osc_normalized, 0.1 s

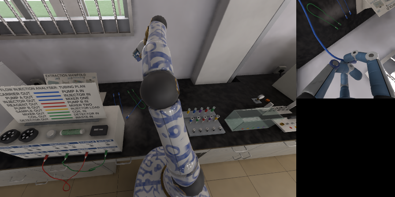R 655 141 436, 52 32 -79, 66 45 61, 13, tips 0 28 102, 8 -1 128, -8 0 129. Base. Head -5 47. Camera 19 144 749, 68 -6 -73, -9 -100 0

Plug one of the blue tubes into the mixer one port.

[0.040, -0.010, 0.058, 0.016, -0.016, -0.096, 0.84, 0.000, 0.000, 0.000, 0.000, 0.000, 0.000, 0.000, 0.000, 0.000, 0.000, 0.000, 0.000, 0.000, 0.000]
